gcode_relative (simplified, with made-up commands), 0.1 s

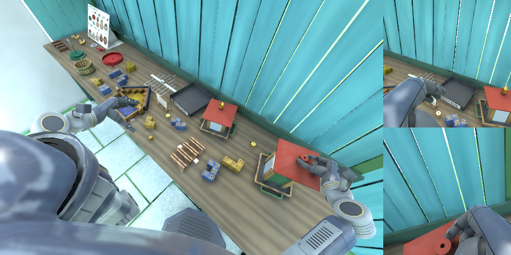R 463 -316 1092, 58 56 -60, 69 -72 -1, 12, tips 15 27 124, 15 63 126, 6 45 63, -10 42 56, -22 42 51. L 368 343 1207, 35 -59 -73, -92 -37 -14, 96, tips 15 12 123, 21 -106 124, 4 -106 125, -13 -107 122, -28 -104 102. Base. Head 19 56. Camera 100 23 1650, 53 18 -83, 32 -95 0

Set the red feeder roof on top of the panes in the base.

T1 G91 G1 X3.0 Y0.0 Z-7.3 A0.2 B0.0 C-0.3 S0.0
